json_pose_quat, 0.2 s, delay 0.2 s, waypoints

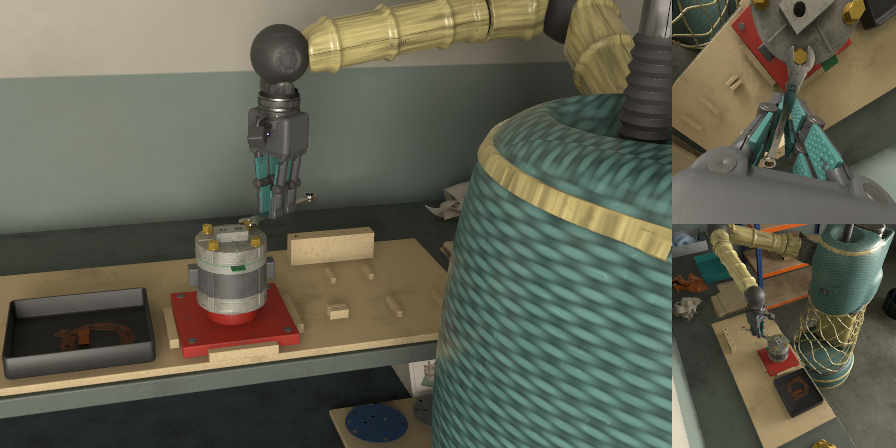R 666 -111 179, 2 1 -100, 99 14 2, 14. Base. Camera -247 658 642, 66 -65 -38, -69 -72 3
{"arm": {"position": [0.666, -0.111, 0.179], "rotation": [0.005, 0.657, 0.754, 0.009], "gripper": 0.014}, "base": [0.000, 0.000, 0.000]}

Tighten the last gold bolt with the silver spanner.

{"arm": {"position": [0.632, -0.108, 0.179], "rotation": [-0.002, 0.811, 0.585, 0.004], "gripper": 0.000}}
